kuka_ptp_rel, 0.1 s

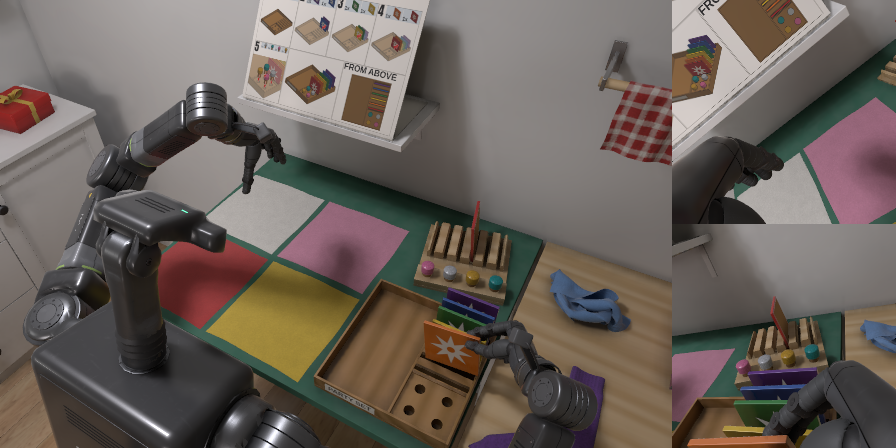R joints 19 54 33 106 97 -84 32, 455 -380 147, 6 80 -60, 100 -8 0, 2, tips 15 36 124, 24 52 126, 7 54 125, -10 43 56, -22 42 51. L joints 117 29 -57 99 73 -113 60, 514 116 313, 0 0 -100, -100 0 0, 96, tips 15 12 123, 21 -106 124, 4 -106 125, -13 -107 122, -28 -104 102. Torso joints 152. Base. Camera -153 -475 956, 63 40 -67, 51 -86 -3

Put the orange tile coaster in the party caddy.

R: PTP_REL {A1 -0.34, A2 -0.26, A3 0.10, A4 0.07, A5 -0.25, A6 0.11, A7 0.10}
R: GRIP(0.3)
